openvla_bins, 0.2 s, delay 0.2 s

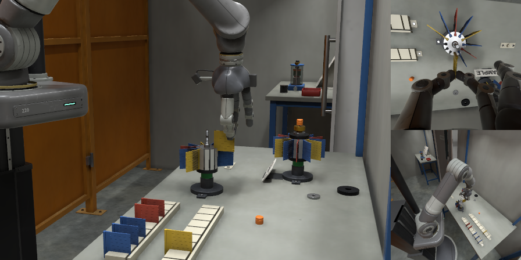R 95 0 1331, 3 95 31, 29 -30 91, 0, tips 0 -12 175, 30 94 176, 0 8 177, -30 95 176. Base. Camera 1296, 0 -98 -20

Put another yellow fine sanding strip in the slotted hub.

128 143 131 128 128 128 0 128 128 128 128 128 128 128 128 128 128 128 128 128 128 128
